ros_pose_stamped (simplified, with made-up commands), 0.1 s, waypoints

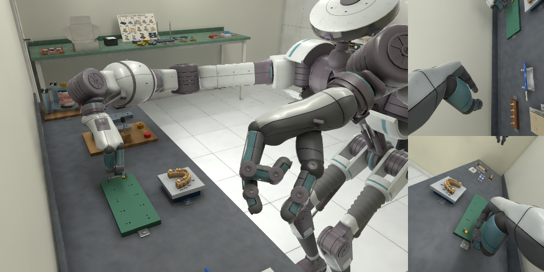R 906 -111 45, 1 0 -100, 1 100 0, 0, tips 24 46 133, 27 69 136, 9 55 84. L 807 422 263, 54 46 -70, -71 70 -8, 10, tips 21 -36 153, 23 -80 155, 9 -55 93. Base. Camera 1046 670 527, -43 -79 -44, -88 48 0
right_pose: {position: {x: 0.9058, y: -0.1106, z: 0.0451}, orientation: {x: 0.004, y: 1.000, z: 0.002, w: 0.006}}
right_gripper: {position: 0.0000}
right_thumb: {thumb_x: 0.0244, thumb_y: 0.0456, thumb_z: 0.1332}
right_index: {index_x: 0.0272, index_y: 0.0691, index_z: 0.1356}
right_middle: {middle_x: 0.0090, middle_y: 0.0549, middle_z: 0.0844}
left_pose: {position: {x: 0.8066, y: 0.4222, z: 0.2633}, orientation: {x: -0.372, y: 0.845, z: 0.113, w: 0.369}}
left_gripper: {position: 0.0103}
left_thumb: {thumb_x: 0.0215, thumb_y: -0.0364, thumb_z: 0.1535}
left_index: {index_x: 0.0233, index_y: -0.0796, index_z: 0.1546}
left_middle: {middle_x: 0.0087, middle_y: -0.0546, middle_z: 0.0928}
base: {forward: 0.0000, left: 0.0000, turn_left: 0.000}

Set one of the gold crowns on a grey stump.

right_pose: {position: {x: 0.8788, y: -0.0829, z: 0.0581}, orientation: {x: 0.016, y: 1.000, z: 0.002, w: 0.005}}
right_thumb: {thumb_x: 0.0240, thumb_y: 0.0477, thumb_z: 0.1320}
right_index: {index_x: 0.0283, index_y: 0.0665, index_z: 0.1345}
right_middle: {middle_x: 0.0090, middle_y: 0.0549, middle_z: 0.0845}
left_pose: {position: {x: 0.8064, y: 0.4218, z: 0.2631}, orientation: {x: -0.372, y: 0.845, z: 0.113, w: 0.369}}
left_gripper: {position: 0.0101}
left_thumb: {thumb_x: 0.0216, thumb_y: -0.0365, thumb_z: 0.1535}
left_index: {index_x: 0.0232, index_y: -0.0794, index_z: 0.1546}
left_middle: {middle_x: 0.0087, middle_y: -0.0555, middle_z: 0.0918}
base: {forward: 0.0008, left: 0.0001, turn_left: 0.000}
